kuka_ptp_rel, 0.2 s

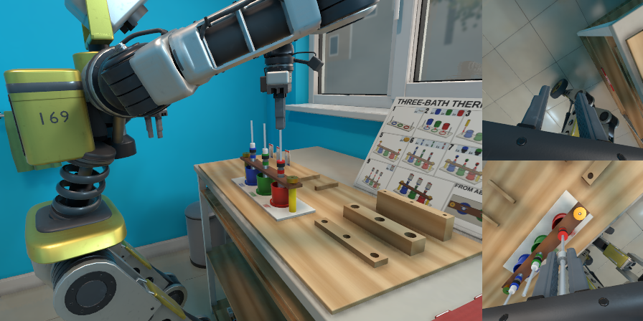R joints 117 49 -103 115 -71 89 -66, 384 -181 229, 0 0 -100, -77 -64 0, 13. L joints 103 103 -97 129 -88 97 -125, 270 410 152, 0 0 -100, 49 -87 0, 36. Torso joints 367. Base. Camera -92 -671 325, 56 78 -26, 80 -59 -5

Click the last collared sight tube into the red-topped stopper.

R: PTP_REL {A1 -2.12, A2 0.25, A3 -3.50, A4 1.83, A5 -3.52, A6 -4.38, A7 0.69}
R: GRIP(7.4)
L: PTP_REL {A1 0.06, A2 -0.02, A3 0.09, A4 0.01, A5 0.08, A6 0.12, A7 0.03}
